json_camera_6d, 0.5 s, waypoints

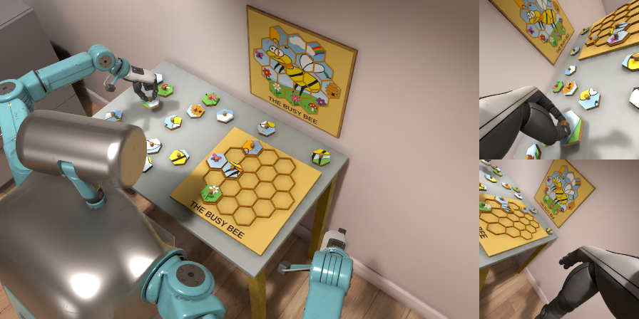R 196 231 953, 5 59 80, 40 -75 53, 96, tips 15 -12 123, 21 106 124, 4 106 125. L -307 -214 1455, 5 59 81, -95 28 -15, 1, tips 16 -34 124, 16 -57 126, 7 -44 65. Base. Camera 1104, -5 -60 -80
{"right": {"position": [0.196, 0.231, 0.953], "rotation": [-0.917, -0.290, 0.274, 0.396, -0.751, 0.528], "gripper": 0.096, "thumb": [0.015, -0.012, 0.123], "index": [0.021, 0.106, 0.124], "middle": [0.004, 0.106, 0.125]}, "left": {"position": [-0.307, -0.214, 1.455], "rotation": [0.318, 0.758, -0.569, -0.947, 0.284, -0.152], "gripper": 0.001, "thumb": [0.016, -0.034, 0.124], "index": [0.016, -0.057, 0.126], "middle": [0.007, -0.044, 0.065]}, "base": [0.000, 0.000, 0.000]}

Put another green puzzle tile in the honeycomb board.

{"right": {"position": [0.197, 0.231, 0.953], "rotation": [-0.917, -0.290, 0.275, 0.396, -0.752, 0.528], "gripper": 0.096, "thumb": [0.015, -0.012, 0.123], "index": [0.021, 0.106, 0.124], "middle": [0.004, 0.106, 0.125]}, "left": {"position": [-0.213, -0.125, 1.382], "rotation": [0.442, 0.702, -0.558, -0.895, 0.384, -0.226], "gripper": 0.000, "thumb": [0.017, -0.044, 0.121], "index": [0.018, -0.046, 0.122], "middle": [0.007, -0.045, 0.063]}, "base": [0.000, 0.000, 0.000]}
